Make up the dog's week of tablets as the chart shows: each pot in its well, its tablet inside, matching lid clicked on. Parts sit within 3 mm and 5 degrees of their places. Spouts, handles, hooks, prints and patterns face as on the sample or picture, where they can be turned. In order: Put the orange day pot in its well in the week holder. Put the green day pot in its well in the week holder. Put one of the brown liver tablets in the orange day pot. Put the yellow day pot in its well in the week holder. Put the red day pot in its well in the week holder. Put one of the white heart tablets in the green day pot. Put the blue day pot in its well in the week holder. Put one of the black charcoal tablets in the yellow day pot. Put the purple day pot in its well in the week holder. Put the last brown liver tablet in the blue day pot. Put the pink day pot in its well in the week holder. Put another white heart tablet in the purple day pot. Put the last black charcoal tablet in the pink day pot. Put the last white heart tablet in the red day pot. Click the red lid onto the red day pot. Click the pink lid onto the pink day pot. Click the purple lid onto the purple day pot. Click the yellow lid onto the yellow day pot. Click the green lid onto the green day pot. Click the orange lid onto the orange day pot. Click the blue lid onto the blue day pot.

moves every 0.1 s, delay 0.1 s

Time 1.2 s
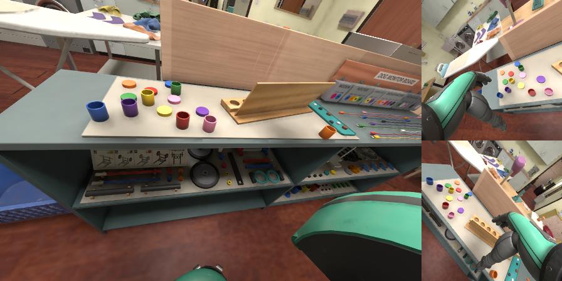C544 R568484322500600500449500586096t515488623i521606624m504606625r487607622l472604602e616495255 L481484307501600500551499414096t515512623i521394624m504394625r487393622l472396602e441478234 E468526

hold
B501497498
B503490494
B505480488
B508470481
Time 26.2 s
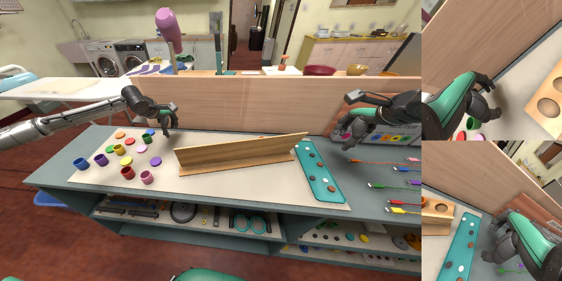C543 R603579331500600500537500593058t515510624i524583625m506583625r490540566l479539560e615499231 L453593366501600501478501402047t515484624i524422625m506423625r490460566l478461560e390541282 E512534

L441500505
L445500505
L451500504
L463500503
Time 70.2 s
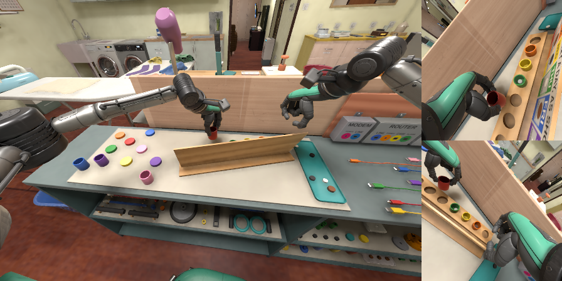C543 R564569339501600496474504596011t517528606i517566607m506543574r490540566l479539560e614550251 L503585356500600499449499414032t516478624i523432625m507431626r490457556l478458551e413542300 E512534

R555500481501493500500 L557500503501503500500
R555500481501493500500 L557500503500503499500t500487497i500506499m499506498e549499511
R555500481501493501500 L557499503501503499500e552497508
R555501480500492501500 L557499503e554497504
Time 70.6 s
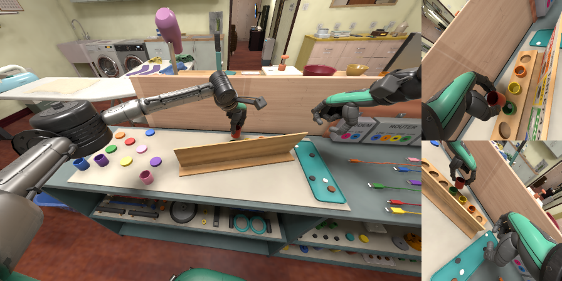C543 R587569331501600497464503593011t517528606i517566607m506543574r490540566l479539560e623548235 L527586357499600499445499416032t516478624i523432625m507431626r490457556l478458551e434543306 E512534

R554502481500492500500 L557500503501503500500e556498500
R553508481501491500500 L556501504501503500500e558498495
R550515482501491500500 L555503504501503500500e559499490
R544522485501493500500 L549509503501502499500e554501486
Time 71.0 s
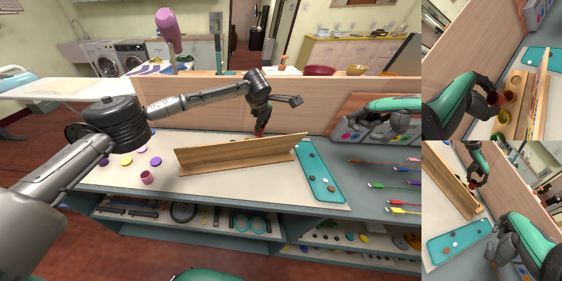C543 R609571323500600499454501589011t517528606i517566607m506543574r490540566l479539560e626545223 L550586359499600499442499418031t515477624i524431625m506431626r490457556l478458551e457541307 E512534

R535526488501495500500 L540516503500502499500
R523522492501496500500 L526517503
R513516495500497499500 L514514502501501499500
R504508498 L504508502
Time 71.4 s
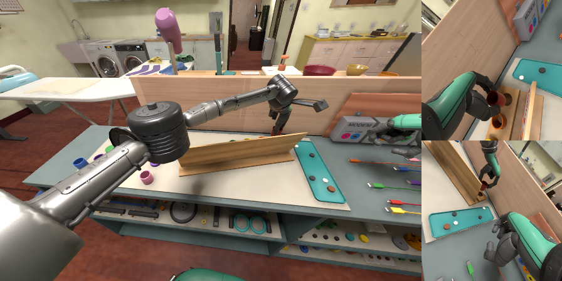C543 R624580318500600500447500585011t517528606i517566607m506543574r490540566l479539560e626544218 L567591359499600499440499420031t515477624i524431625m506431626r490457556l478458551e477542300 E512534

hold
R499500500500500500500 L499500501
hold
hold
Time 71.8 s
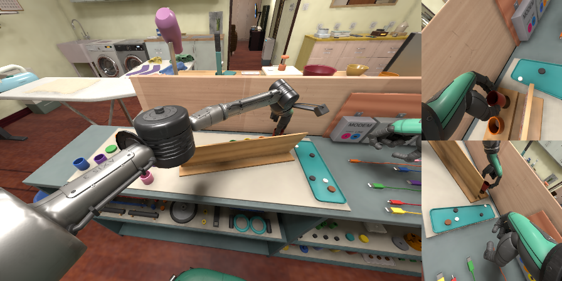C543 R625582318500600500446500584011t517528606i517566607m506543574r490540566l479539560e627544217 L569593360500600500440500420031t515477624i524431625m506431626r490457556l478458551e479543299 E512534

hold
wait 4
R499499499
hold
hold
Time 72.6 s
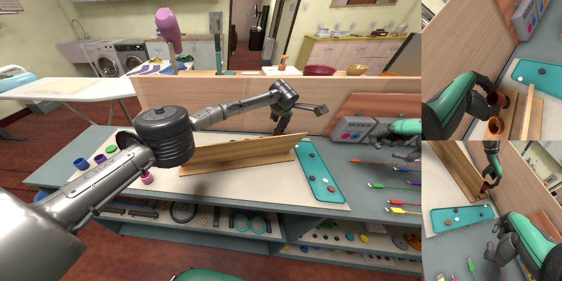C543 R625582318500600500446500584011t517528606i517566607m506543574r490540566l479539560e627544217 L569593360500600500440500420031t515477624i524431625m506431626r490457556l478458551e479543299 E512534

hold
L501502498502500503500
L502505497504500505500
L504507496506500507500
L504508496507500509500
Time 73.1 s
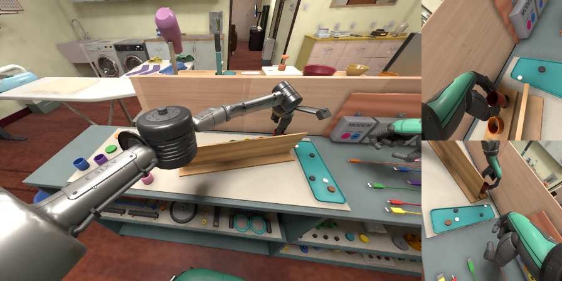C543 R625582317500600500446500584011t517528606i517566607m506543574r490540566l479539560e627544217 L569594359496600503440500420031t515477624i524431625m506431626r490457556l478458551e480543298 E512534

L504508496507500509500
L503507496506500507500
L502506498504501504500
L501505499
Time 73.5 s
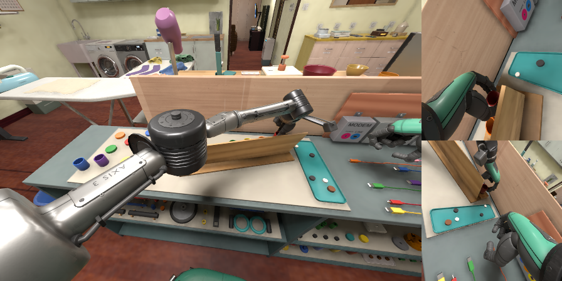C543 R625582317500600500446500584011t517528606i517566607m506543574r490540566l479539560e627544217 L570598358485598512440501420031t515477624i524431625m506431626r490457556l478458551e486544295 E512534

L502504499
L502504498499500499500
L500505499496500495500
L496506502493499491500t502488498i498507499
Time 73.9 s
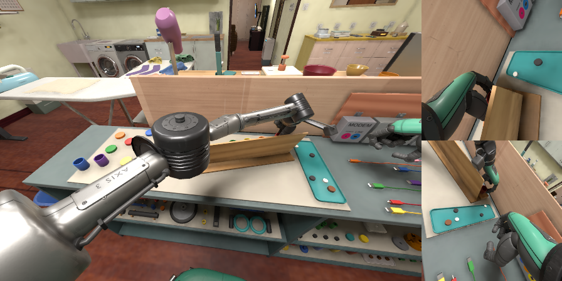C543 R625582318500600500446500584011t517528606i517566607m506543574r490540566l479539560e627544217 L571600358485598512439501421031t515477624i524431625m506431626r490457556l478458551e487545294 E512534

L493506505492499489500
L493505505493500490500
L496503502496500494500
L499500500498500497500
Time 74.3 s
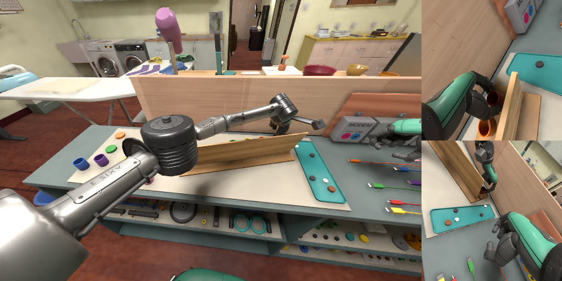C543 R625582317500600500446500584011t517528606i517566607m506543574r490540566l479539560e627544217 L569602359499600502440501420032t516478624i523431626m506431626r490457556l478458551e481547298 E512534

L500500499
hold
hold
hold
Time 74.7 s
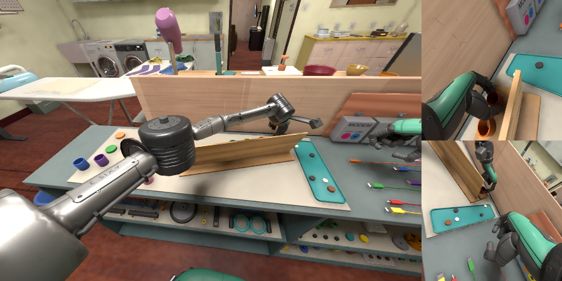C543 R625582317500600500446500584011t517528606i517566607m506543574r490540566l479539560e627544217 L569602359500600501440501420032t516478624i523431626m506431626r490457556l478458551e479548298 E512534

Lt500488498
hold
hold
L500499500500501500500t500494499i500503499m500503499
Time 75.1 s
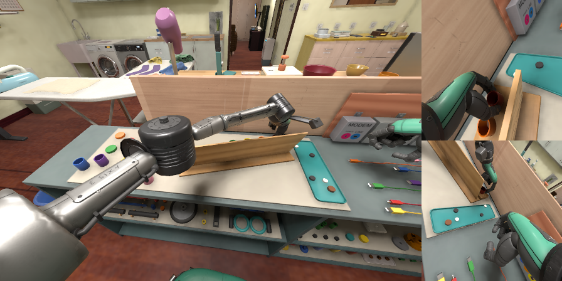C543 R625582317500600500446500584011t517528606i517566607m506543574r490540566l479539560e627544217 L569602359500600501440501420032t515478625i523432626m506431626r490457556l478458551e479548298 E512534

L500499500500502501500t501500500i500499500m500501500
Lt501501500m500499500
L500499499500501500500t500501500i500498500m500498500
L500498499t500502500i500498500m500497500
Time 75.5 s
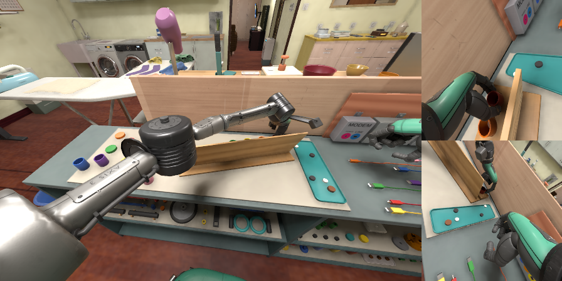C543 R625582317500600500446500584011t517528606i517566607m506543574r490540566l479539560e627544217 L569602359499600501438501421035t516480625i523430626m506430626r490457556l478458551e480548298 E512534

L500496500t500499500i499500500m500500499
L500489500t500505500i500494500m500495500r500501501l500500501
R499500501t500499500i500501500 L497480500i500493500m500493500r500502503
R495504506499503500500 L485471498500499500500m500494500r501503504l501502505e477486513
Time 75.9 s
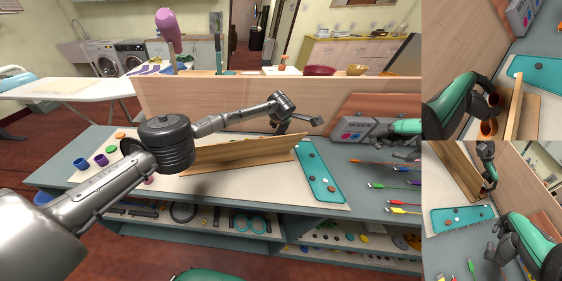C543 R625582317500600500446500584011t517528606i517566607m506543574r490540566l479539560e627544217 L569599359500600501438501421040t516482625i523426626m506427625r490457557l478458552e479547298 E512534

R488510512499506500500 L470468497500497500500t499501500r500501506l500501503e459486518
R478518522498511499500 L455479495500496500500i501499500r500501505l501503504e445491519
R471525530497515499500 L445492493499496500500r500500504l501502503e438498515
R466529536497517498500 L440500492499497500500e436502510
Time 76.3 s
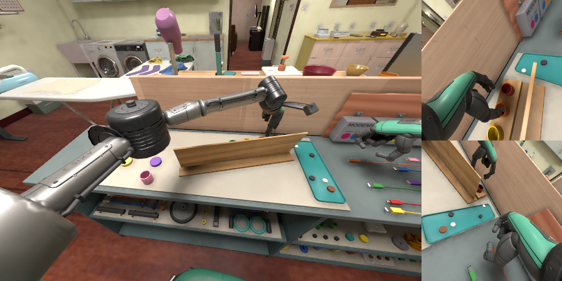C543 R619588324501600498455503589013t518527606i517567608m506544574r490540566l479539560e626547221 L556589358500600502441502419047t515484625i523422626m506422625r490460563l479461556e465543305 E512534

R466530536497518498500 L440501493499497500500r500500502l500500502e438502504
R468528533498517499500 L440501493499496500500r500500502
R473524529498515499500 L440501492499496501500
R480517522499511499500 L440500492499496501500l500499501
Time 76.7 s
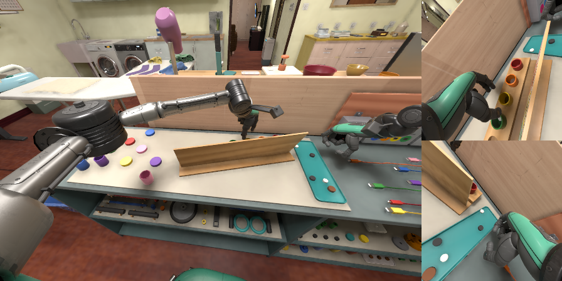C543 R606600337501600493477507597013t518527606i517567608m506544574r490540566l479539560e622554233 L532589355500600502446502416047t515484625i524422626m506422625r490460566l479462559e440543307 E512534

R487511514499507499500 L440500492499496501500e447497486
R494506507 L440501492499496500500
L440500492499497500500
L439501492499497500500
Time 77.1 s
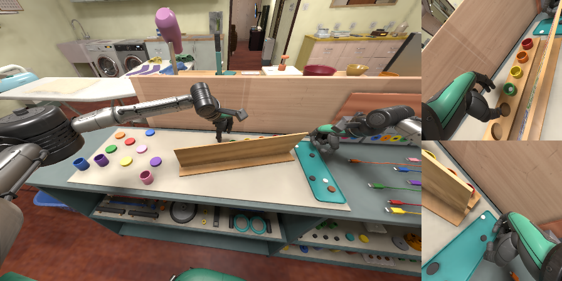C543 R601604343501600491486509599013t518527606i517567608m506544574r490540566l479539560e618557240 L508589352500600502450502413047t515484625i524422626m506422625r490460566l479461559e418543301 E512534

L440500492499496500500
L440501492499496501500
L440500493499496501500e460492465
L440500493499496500500e463490462
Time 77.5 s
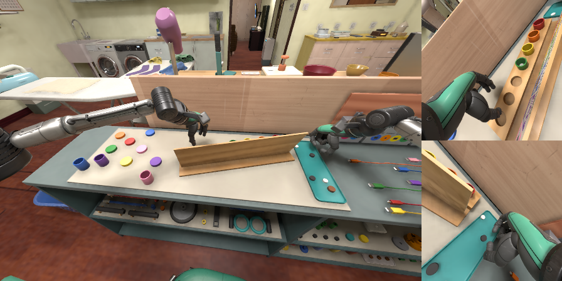C543 R601604343501600491486509599013t518527606i517567608m506544574r490540566l479539560e618557240 L483590349500600502455501411047t515484625i524422626m506422625r490460566l479461559e398543289 E512534

L441500492499496500500
L441500492499496500500
L441500492499496500500
L440500493500496500500
